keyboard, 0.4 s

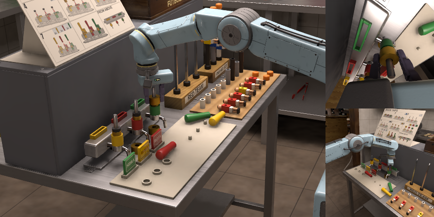R -70 631 1561, 0 100 -1, 97 0 25, 36. Base. Camera 741, -2 39 92, 100 4 0

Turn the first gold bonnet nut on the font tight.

> d2 w14 e48 x10
